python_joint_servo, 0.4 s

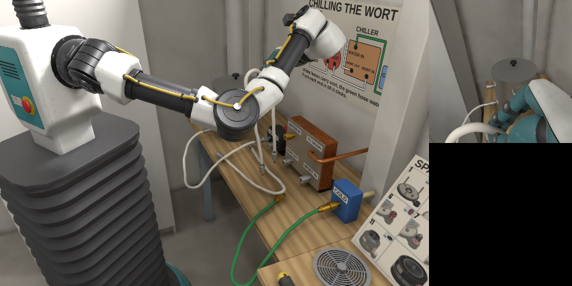R joints 36 64 84 118 -98 -4, 428 -393 422, -29 62 -73, 84 53 10, 1, tips 13 36 125, 23 50 126, 6 54 126, -10 43 56, -22 42 51. Torso joints 405. Base. Camera -386 -807 726, 69 52 -51, 58 -82 -5
arm.servo_j([0.635, 1.121, 1.466, 2.053, -1.706, -0.065])
arm.gripper.move(0.001)
arm.move_thumb(0.013, 0.036, 0.125)
arm.move_index(0.023, 0.050, 0.126)
arm.move_middle(0.006, 0.054, 0.126)
arm.move_ring(-0.010, 0.043, 0.056)
arm.move_little(-0.022, 0.042, 0.051)
torso.move(0.405)
base.move(0.000, 0.000, 0.000)

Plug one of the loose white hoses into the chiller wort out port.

arm.gripper.move(0.000)
arm.move_thumb(0.020, 0.076, 0.105)
arm.move_index(0.018, 0.031, 0.116)
arm.move_middle(0.005, 0.033, 0.114)
arm.move_little(-0.021, 0.041, 0.052)
